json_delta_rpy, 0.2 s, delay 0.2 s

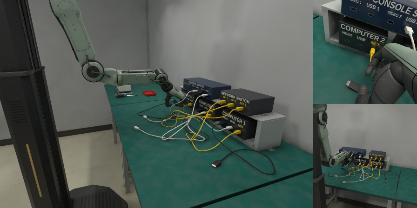R 634 78 850, -2 33 -94, 100 -6 -4, 14, tips 22 33 128, 23 79 130, 8 52 90, -14 48 80. Base. Camera 207 -922 1211, 28 91 -30, 95 -30 -2

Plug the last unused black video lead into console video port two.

{"arm": {"position": {"x": -0.1, "y": 4.1, "z": -10.0}, "rotation": {"roll": -0.1, "pitch": 0.0, "yaw": -1.0}}}
